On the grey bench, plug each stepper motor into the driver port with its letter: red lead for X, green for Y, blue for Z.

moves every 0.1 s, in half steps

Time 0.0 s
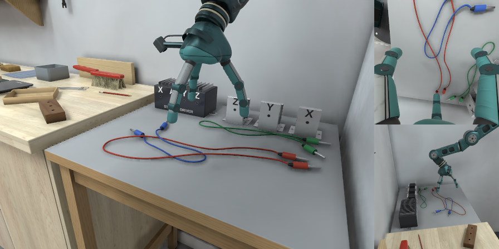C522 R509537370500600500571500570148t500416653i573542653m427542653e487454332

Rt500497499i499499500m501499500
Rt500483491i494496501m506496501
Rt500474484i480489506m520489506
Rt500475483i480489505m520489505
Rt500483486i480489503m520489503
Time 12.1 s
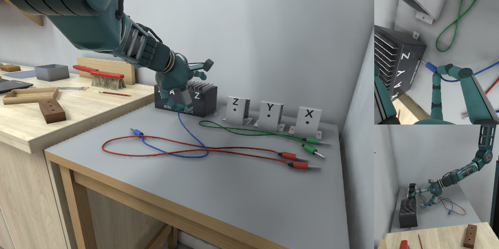C522 R500551415527588539449547428075t500384631i509505649m491505649e468484319

R508502517505500496500
R508502517
R506500511
R506498508
R506500508
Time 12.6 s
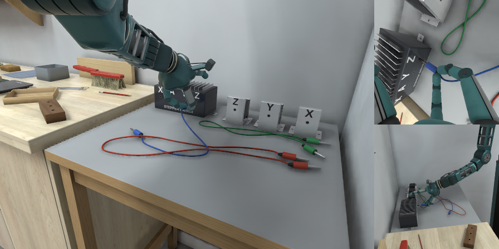C522 R502552418528587540450549429075t500384631i509505649m491505649e469484322

R506500511
R507498515
R508498517
R508500517
R509498518
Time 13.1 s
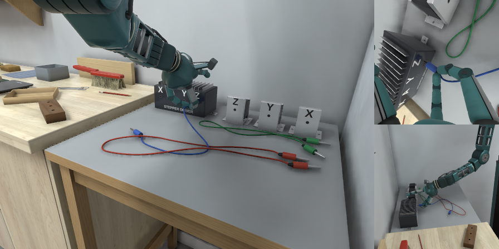C522 R504552422528587540450549429075t500384631i509505649m491505649e470483326

R511498517
R509498518
R512498521i493496496
R513498523i492495495
R513498523
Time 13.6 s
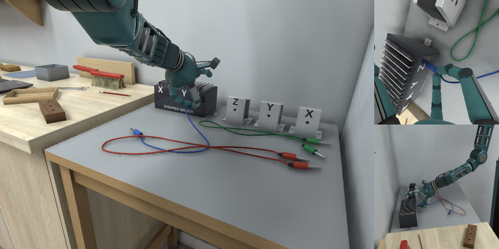C522 R505552425528587540450549428075t500384631i509505649m490506649e471483330

hold
R508496517
R502498506
R496500495
R495502494
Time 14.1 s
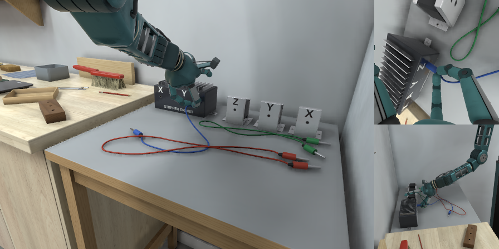C522 R505552424528587540450549429074t500384631i508504648m490506649e470483329

hold
hold
Ri508505499m492505499
hold
Ri508505499m492505499
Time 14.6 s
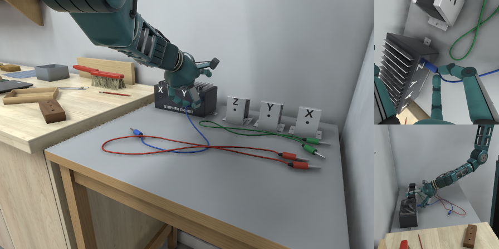C522 R505552424528587540450549429082t500384631i513507647m485509648e470483329

Ri512507503m491505502
Ri506504504m496502503
Ri502501504m499501503
Ri499499503m501499503
hold
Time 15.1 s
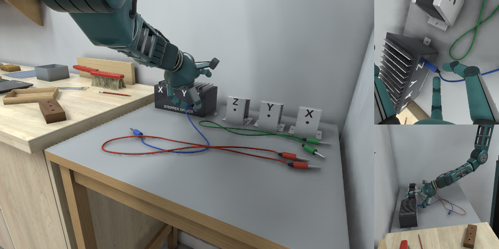C522 R505552424528587540450549429091t500384631i519511651m480511652e470483329

hold
hold
hold
R496482488508500501500
R493466475517502502500
R511464463522506505500
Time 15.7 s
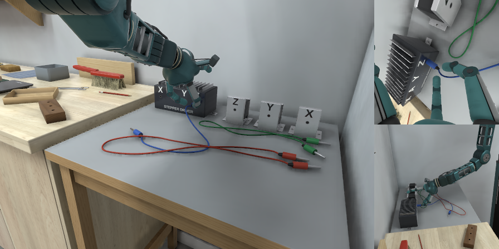C522 R504547421528584547448554433090t500384631i519511652m481511653e469484323

R537468457525512506500
R566478455520518502500
R583486454513522497500
R592490455509522495500
R592492455508524494500
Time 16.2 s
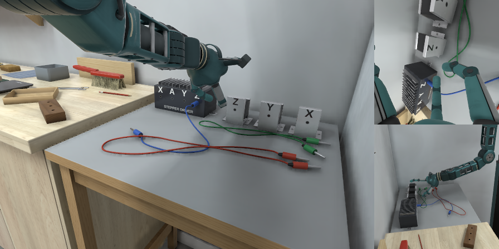C522 R524542409536577553439562452090t500384631i519511652m481511653e468484314

R592492455506524495500
R592492455506524495500
R593492453506522495500
R593494453506520495500
R592494455505520496500
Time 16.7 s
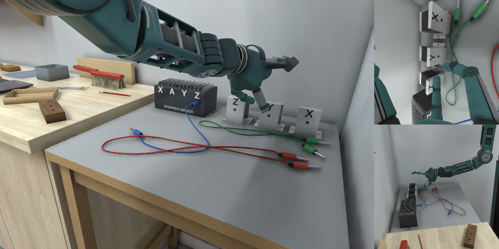C522 R549540396549572549433567468090t500384631i519511652m481511653e469484316

R592492455502520496500
R593492453502518496500
R593492456503518497500
R581494466503514500500
R562496476501510502500
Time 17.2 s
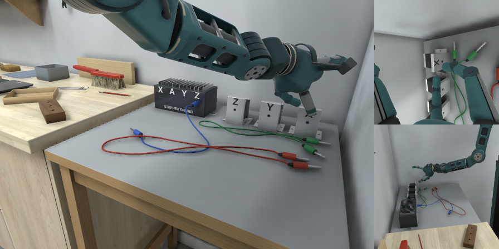C522 R572538386556571543430568480090t500384631i519511652m481511653e478483321

R536498487
hold
hold
hold
hold
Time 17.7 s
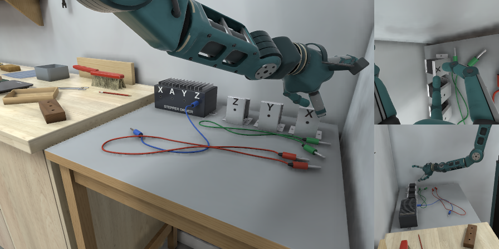C522 R575538384557571542429568481090t500384631i519511652m481511653e480483323

R500502500
R500512500e500510500
R500526500e500526500
R500540500e501538502
R500548500e504542502
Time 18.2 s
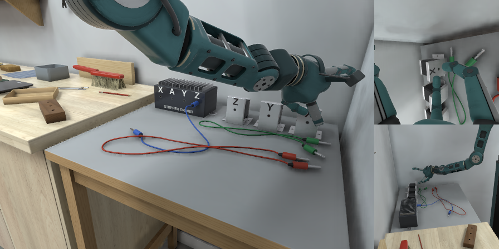C522 R575545384557571542429568481090t500384631i519511652m481511653e480487323

R500548500e504542502
R500540500e500542500
R500526500e496538498
hold
hold
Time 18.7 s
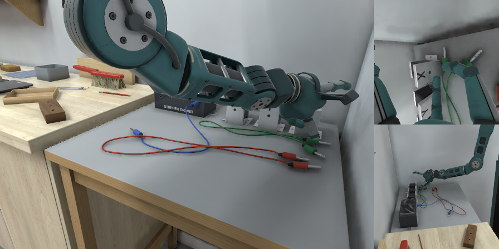C522 R575552385557571542429568481090t500384631i519511652m481511653e480497323

R500498500
hold
hold
R503502495488504497500
R504504489475508494500
R506504488467510493500
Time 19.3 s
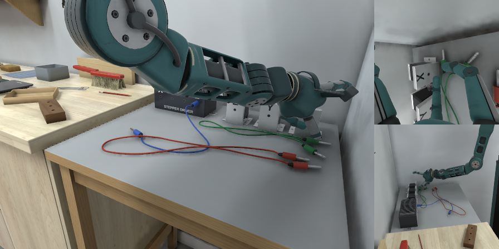C522 R576552383560573534430568478090t500384631i519511652m481511653e480497323

R504506486464510493500
R504508486464510493500
R506508485465510495500
R506506485464510493500
R504506486464510493500
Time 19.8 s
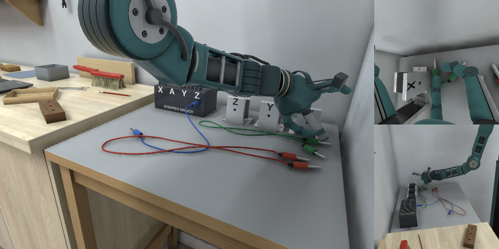C522 R578554379566575504432563463090t500384631i519511652m481511653e483495328

R504512492473508496500
R502516496485506497500
R499516498493504498500
R497514500
R491508502
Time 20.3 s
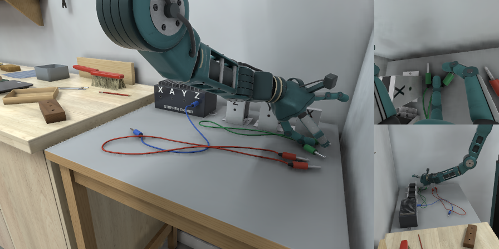C522 R578557377568573491431559458090t500384631i519511652m481511653e486494333

R483504498
R478502495500502500500
R475500492
R476500489498504501500
R477500488500506500500
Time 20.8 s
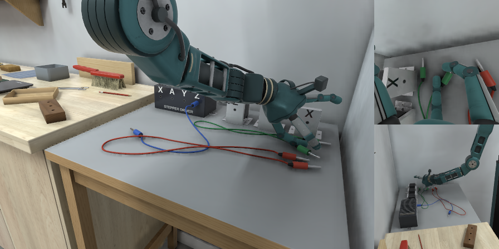C522 R572558375568573489430559459090t500384631i519511652m481511653e482495331

R480502485
R485502481503504500500
R492500486
R497500493501502502500
hold
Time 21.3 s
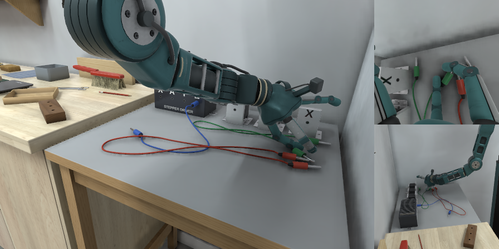C522 R569558372567573488429559462090t500384631i519511652m481511653e479496328

hold
hold
hold
hold
hold
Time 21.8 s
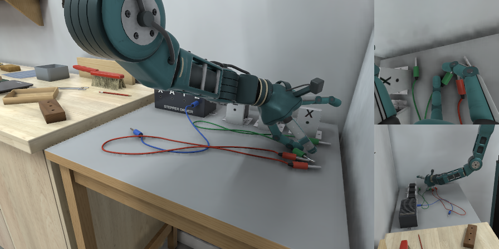C522 R569558372567573488429559462090t500384631i519511652m481511653e479496328

hold
hold
R501498502
Re496512495
R500498500e492524491
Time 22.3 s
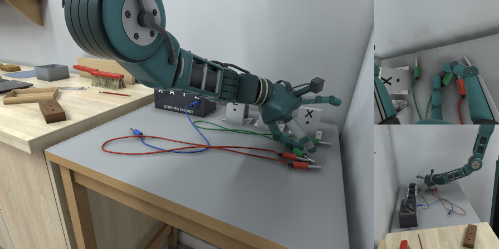C522 R569558372567573488429559462090t500384631i519511652m481511653e479497327

Re490534488
Re490538488
Re490540488
R500500500e491540489
Re492538491
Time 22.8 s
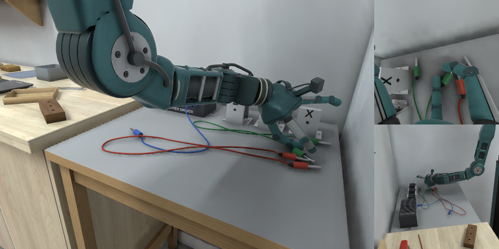C522 R569558372567573488429559462090t500384631i519511652m481511653e477507324

Re494536492
R500500500e496528495
Re497520497
R500502500
hold
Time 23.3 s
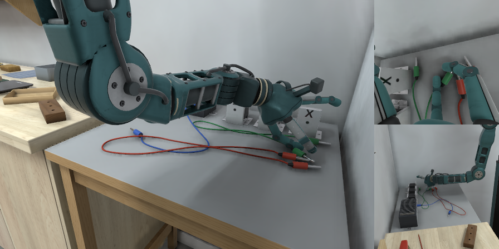C522 R569558372567573488429559462090t500384631i519511652m481511653e476513323

R500500500
hold
hold
hold
R498498501500516500500
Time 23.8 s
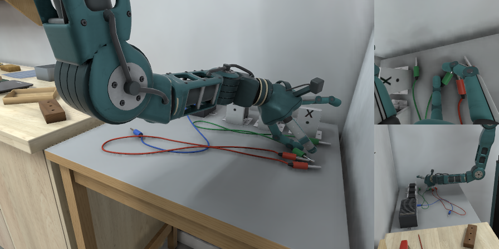C522 R569558372567573488429559462090t500384631i519511652m481511653e476513323

R495496504499530498500
R496494508499536498500
R496496508500538500500
R493496508502538499500
R492498506502540499500
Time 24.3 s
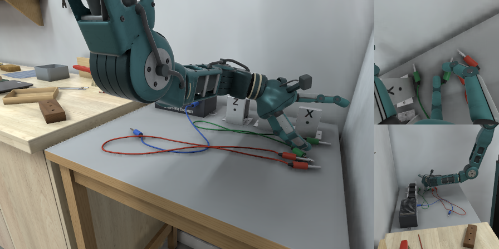C522 R568557373561572468421560486090t500384631i519511652m481511653e483510336

R494500505502540499500
R495500507503538500500
R492500506503538500500
R492500506504538499500
R494502505506536495500
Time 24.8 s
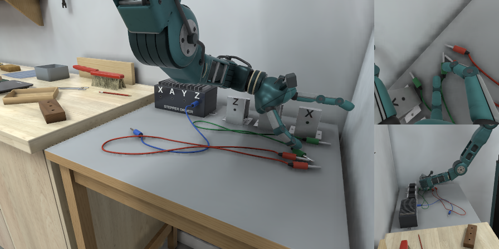C522 R565557374547573450423561516090t500384631i519511652m481511653e492501353

R493504503509532495500
R492506499515524490500
R495508497520516487500
R500508497520508487500
R504506499517502486500
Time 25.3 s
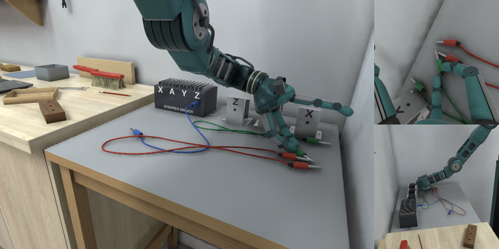C522 R564559374544576452434564540090t500384631i519511652m481511653e495497358

R508506501516500487500
R507506502514500489500
R503508500509500492500
R499512498505498496500
hold
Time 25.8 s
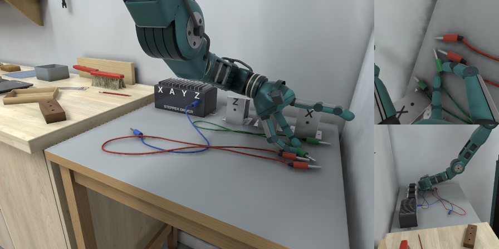C522 R566560374551576461439565547089t500384631i519511652m482510652e493499355

R499506498500500500500i500500501
Ri501500502m498501501
hold
Ri502501503m497502502
Ri504502503m496502502
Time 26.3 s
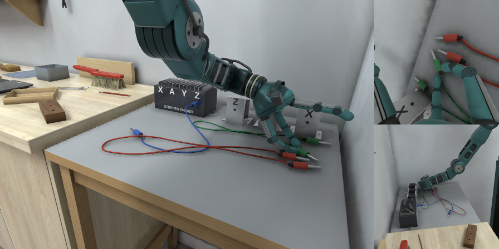C522 R565560374552576461440565547088t500384631i517510652m482510652e493499355

Ri505503503
hold
hold
Ri489493498m509495500
Ri484491492m514492495
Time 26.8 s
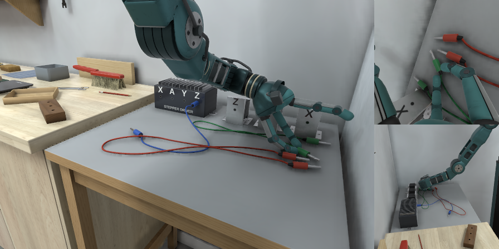C522 R565560374552576461440565547083t500384631i513508653m485509653e493499355

hold
Rm509495495
Ri493496496
Ri494497497
hold
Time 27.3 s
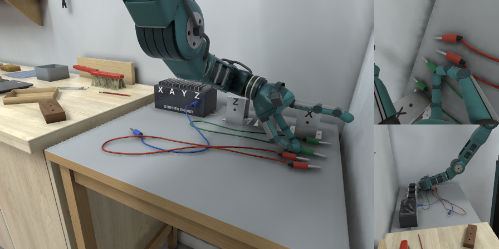C522 R565561374551576461439565547074t500384631i507504649m489506651e493499355

Ri494497497
Ri494497497
Ri494497497m508495495
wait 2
R501492504506498495500
R499480508512496490500
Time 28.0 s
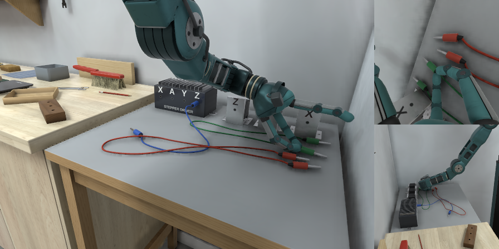C522 R566560375552576462440565547074t500384631i506504649m489506651e493500354

R490468513512490486500
R479458519507484484500
R464450526503476482500
R451446532501468482500
R439450536497462484500
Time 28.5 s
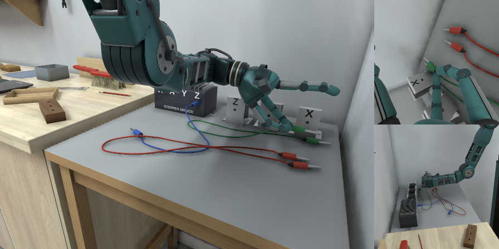C522 R559549381568570478442570541074t500384631i506504649m489506651e481508342

R429458539497456487500
R423470541497450490500
R421480543495448494500
R419488542493448498500
R416494539493446498500
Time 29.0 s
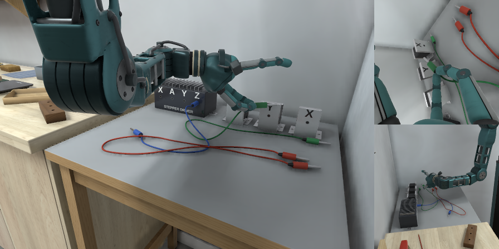C522 R538541393576564509436576510074t500384631i506504649m489506651e470513325

R415500538492446499500
R414502536492446499500
R414504536492446499500
R412504534493446501500
R414504533496450501500
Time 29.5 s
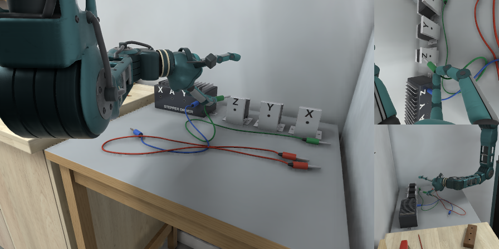C522 R515541403565565539441576472074t500384631i506504649m489506651e468514310

R417506534496452501500
R424512533494456502500
R431518529494460502500
R437528530493462503500
R447538533491466505500
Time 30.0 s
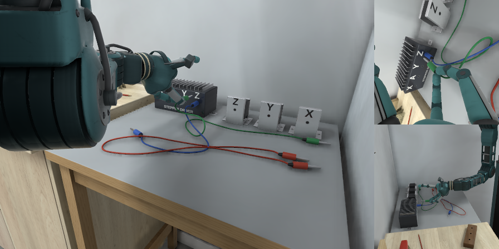C522 R494545412545568558456573448074t500384631i506504649m489506651e469513305

R469540538491478505500
R490534542491490502500
R500520528496496501500
R500508510498498501500
hold
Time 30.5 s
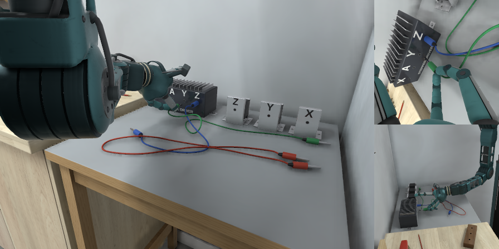C522 R490552420537572558461569439074t500384631i506504649m489506651e468514311

hold
R502498499
hold
R503500503506502495500
R506500508517504489500
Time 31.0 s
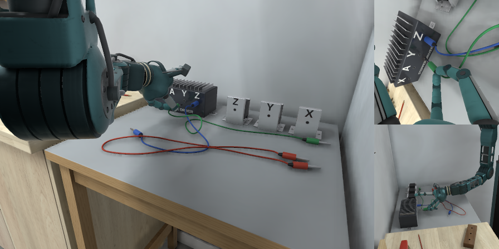C522 R490552420538571559462570440074t500384631i506504649m489506651e468514310

R506500511520502489500
R503500510512500493500
R503498510
R505498509
R506500508
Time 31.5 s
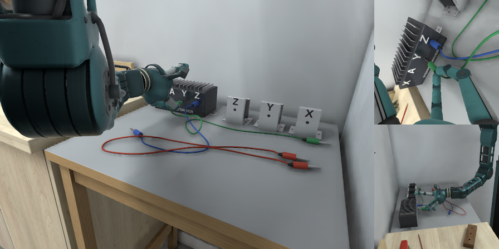C522 R491552423543563565465578447074t500384631i506504649m489506651e468514312

R506500511
R508500514
R508500514
R508498514
R508498517
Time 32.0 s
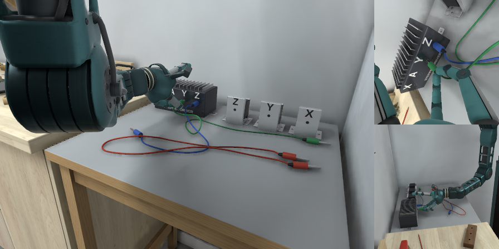C522 R493552426543563565465577447074t500384631i506504649m489506651e468514315

R508500517
R509500518
R511498520
R511500520
R511500520
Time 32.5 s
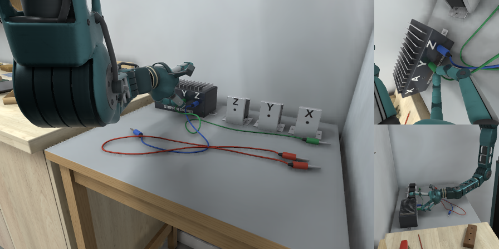C522 R495552429543564564465577447074t500384631i507504649m489506651e468514318

R513498523
R513498526
R512500521
R507500512
R500500500
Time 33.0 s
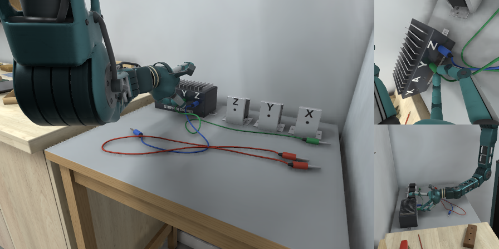C522 R495552430542564564465577447076t500384631i508505650m489506650e468514319

R498502494
hold
hold
hold
Ri508505499m492505499
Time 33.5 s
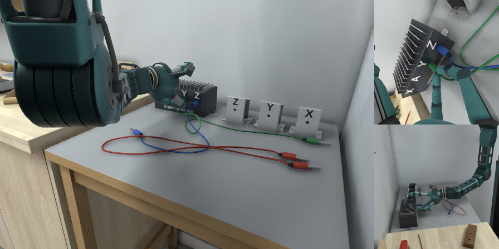C522 R495552429543563565465578447075t500384631i508504650m489506651e468514318

hold
Ri508505499m492505499
Ri511506501m493504501
Ri506504503m497501502
Rm500500503
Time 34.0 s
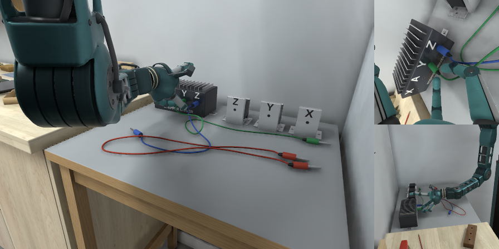C522 R495552429543563565465577447090t500384631i518510649m479512650e468514318

Ri501501503
Rm502499501
hold
hold
R495480484503498500500
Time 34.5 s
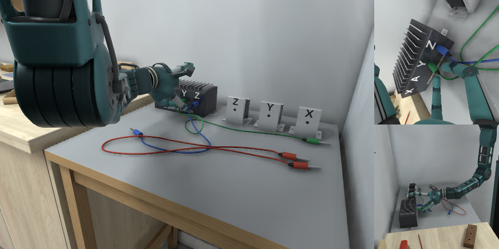C522 R495552429543563565465578447089t500384631i518511652m481511652e468514318

R497460467506496501500
R525456454501500502500
R558462448496506501500
R581476451492514496500
R591490457489520493500
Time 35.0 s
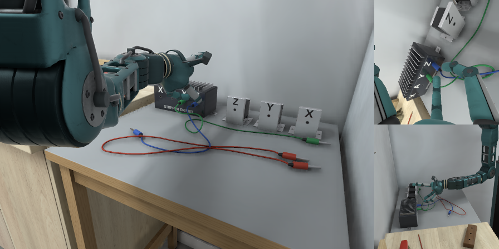C522 R507543416547564561463577447090t500384631i519511652m481511652e467514307

R597496458488522494500
R597498455488522494500
R596500454488522494500
R596500454487520493500
R597498455487520493500
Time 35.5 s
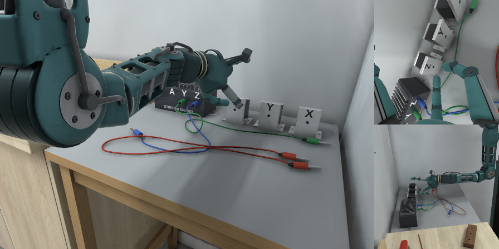C522 R534543404560568543457572446090t500384631i519511652m481511652e466514309

R597498458488520494500
R597498461489518496500
R597498461489516496500
R599504457489516496500
R596510456490514498500
